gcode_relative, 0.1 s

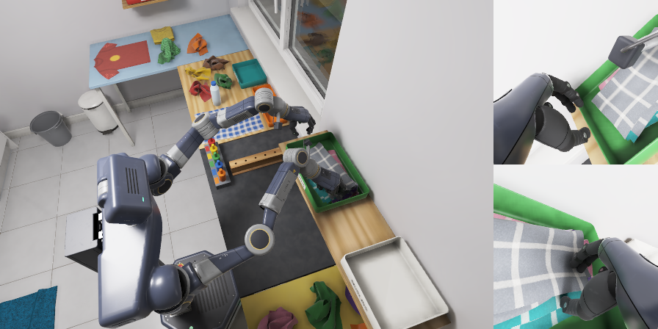R 713 -9 365, 13 -8 -99, 85 -51 15, 46, tips 15 17 124, 24 77 125, 7 78 125, -10 40 66, -21 39 59. L 693 220 462, 21 -4 -98, -95 21 -21, 31, tips 16 -23 125, 24 -70 125, 7 -69 125, -10 -41 66, -21 -39 59. Base. Camera 294 -445 1338, 13 55 -82, 95 -30 -6

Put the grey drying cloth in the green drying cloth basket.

T1 G91 G1 X0.0 Y0.0 Z0.0 A0.3 B0.8 C0.0 S52.9
T1 M100 (thumb) 0.2 -2.9 -0.1
T1 M100 (index) 0.0 2.1 0.0
T1 M100 (middle) -1.0 2.1 0.0
T2 G91 G1 X0.0 Y0.0 Z0.0 A0.0 B0.0 C0.0 S31.6
